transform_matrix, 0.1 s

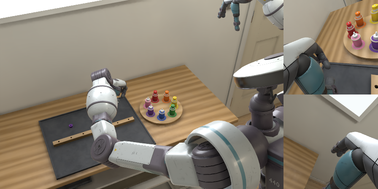R 695 -401 531, 0 0 -100, 99 -14 0, 119, tips 21 -14 152, 30 130 154, 6 130 155. L 886 127 88, -3 -1 -100, -53 85 1, 11, tips 24 -36 133, 26 -81 136, 9 -54 93. Camera -356 694 1272, 66 -38 -64, -49 -87 1
right matrix: 0.138 0.990 0.003 0.695 0.990 -0.138 0.000 -0.401 0.000 0.003 -1.000 0.531; gripper: 0.119; thumb: 0.021 -0.014 0.152; index: 0.030 0.130 0.154; middle: 0.006 0.130 0.155
left matrix: -0.846 -0.533 -0.026 0.886 -0.533 0.846 -0.010 0.127 0.027 0.005 -1.000 0.088; gripper: 0.011; thumb: 0.024 -0.036 0.133; index: 0.026 -0.081 0.136; middle: 0.009 -0.054 0.093

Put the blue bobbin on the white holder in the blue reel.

right matrix: 0.138 0.990 0.002 0.695 0.990 -0.138 -0.001 -0.401 0.000 0.002 -1.000 0.531
left matrix: -0.828 -0.560 -0.020 0.892 -0.560 0.828 -0.003 0.183 0.018 0.009 -1.000 0.077; index: 0.026 -0.080 0.136
